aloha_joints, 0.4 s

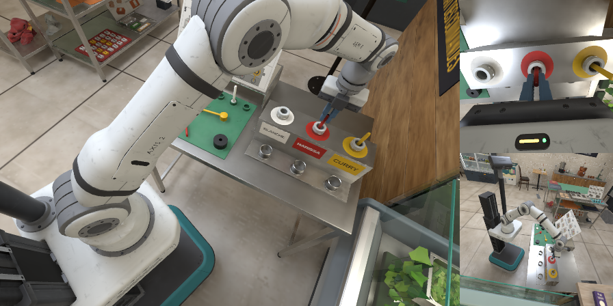R joints 16 39 75 0 65 -35, 671 -175 197, 0 0 -100, 33 -94 0, 8. Torso joints 445. Base. Camera 124 -259 687, 41 32 -85, 72 -69 9
[0.278, 0.689, 1.311, -0.003, 1.142, -0.611, 0.08, 0.445, 0.000, 0.000, 0.000]

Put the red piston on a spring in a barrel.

[0.278, 0.692, 1.319, -0.002, 1.129, -0.611, 0.20, 0.445, 0.000, 0.000, 0.000]
